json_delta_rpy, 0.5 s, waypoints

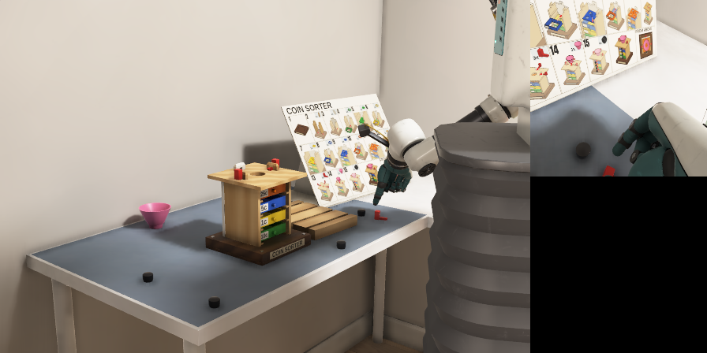R 245 -623 58, 33 -6 -94, -16 -99 0, 13, tips 15 27 124, 15 66 125, 6 44 75, -10 40 66, -21 39 60. Base. Camera 209 998 516, 19 -95 -24, -98 -20 -1

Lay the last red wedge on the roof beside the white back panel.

{"arm": {"position": {"x": -0.6, "y": -1.5, "z": -40.2}, "rotation": {"roll": -0.2, "pitch": -0.1, "yaw": -0.6}, "index": {"index_x": -0.5, "index_y": 0.6, "index_z": -0.1}, "middle": {"middle_x": -0.1, "middle_y": -0.1, "middle_z": 0.1}, "ring": {"ring_x": -0.1, "ring_y": -0.1, "ring_z": -0.7}, "little": {"little_x": 0.2, "little_y": 0.0, "little_z": -0.3}}, "base": {"forward": 0.1, "left": -0.1, "turn_left": 0.0}}
